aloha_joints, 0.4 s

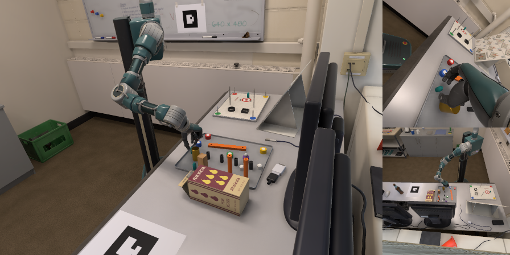R joints -37 38 53 85 88 -92 -96, 188 -527 793, 0 0 -100, 60 80 0, 32, tips 15 23 124, 23 70 125, 6 70 125, -10 40 66, -21 39 60. Torso joints 726. Base. Camera 174 -1490 1420, 2 87 -49, 99 -8 -10
[-0.653, 0.666, 0.918, 1.480, 1.536, -1.599, -1.678, 0.33, 0.015, 0.023, 0.124, 0.023, 0.070, 0.125, 0.006, 0.070, 0.125, -0.010, 0.040, 0.066, -0.021, 0.039, 0.060, 0.726, 0.000, 0.000, 0.000]

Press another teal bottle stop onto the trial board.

[-0.630, 0.658, 0.881, 1.439, 1.518, -1.573, -1.712, 0.23, 0.015, 0.028, 0.124, 0.023, 0.066, 0.125, 0.007, 0.066, 0.125, -0.010, 0.041, 0.065, -0.021, 0.040, 0.059, 0.726, 0.000, 0.000, 0.000]
